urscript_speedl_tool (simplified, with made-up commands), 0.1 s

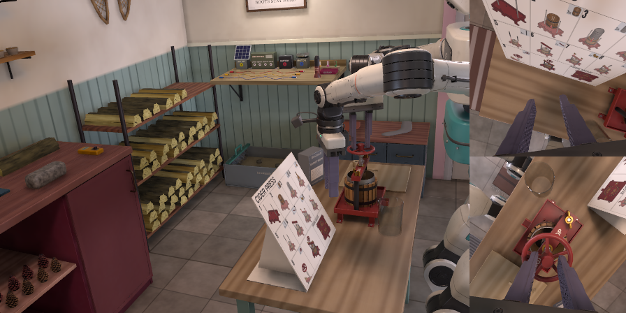R 361 553 1426, 0 100 0, -100 0 -5, 33. L 209 558 1132, 0 100 0, -2 0 100, 41. Base. Camera 1445, -3 36 93, 100 9 0

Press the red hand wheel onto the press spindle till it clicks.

right: speedl(in_tool([-0.011, -0.009, -0.059, 0.00, 0.00, 0.00]), a=5)
right: rq_move(109)
left: speedl(in_tool([0.000, 0.000, 0.000, 0.00, 0.00, 0.00]), a=5)
left: rq_move(173)
set_base([0.000, 0.000, 0.00])
